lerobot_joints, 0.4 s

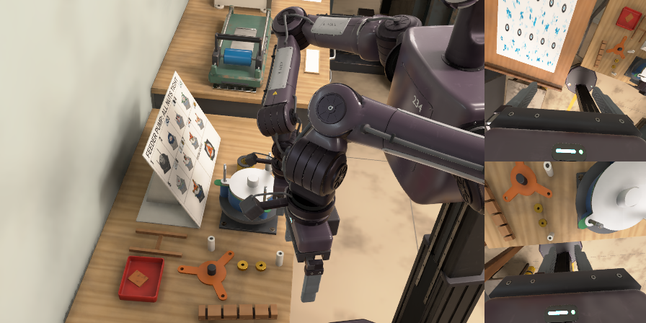R joints 70 50 -103 120 -71 -25 -8, 322 -175 177, 0 0 -100, -26 -97 0, 36. L joints 161 48 -142 112 -84 40 135, 415 298 541, 0 0 -100, 0 -100 0, 110. Torso joints 923. Base. Camera 611 836 1245, -13 -74 -66, -99 14 4
{"right_j1.pos": 69.8, "right_j2.pos": 50.3, "right_j3.pos": -103.1, "right_j4.pos": 119.9, "right_j5.pos": -70.8, "right_j6.pos": -25.3, "right_j7.pos": -8.4, "right_grip.pos": 32, "left_j1.pos": 161.2, "left_j2.pos": 48.4, "left_j3.pos": -142.2, "left_j4.pos": 112.4, "left_j5.pos": -84.4, "left_j6.pos": 40.4, "left_j7.pos": 135.2, "left_grip.pos": 100, "t1.pos": 923.5, "forward.pos": 0.0, "left.pos": 0.0, "turn_left.pos": 0.0}

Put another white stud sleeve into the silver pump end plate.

{"right_j1.pos": 61.5, "right_j2.pos": 37.4, "right_j3.pos": -105.8, "right_j4.pos": 105.9, "right_j5.pos": -62.7, "right_j6.pos": -30.5, "right_j7.pos": -11.0, "right_grip.pos": 32, "left_j1.pos": 161.3, "left_j2.pos": 48.4, "left_j3.pos": -142.2, "left_j4.pos": 112.5, "left_j5.pos": -84.4, "left_j6.pos": 40.4, "left_j7.pos": 135.2, "left_grip.pos": 100, "t1.pos": 923.5, "forward.pos": 0.0, "left.pos": 0.0, "turn_left.pos": 0.0}
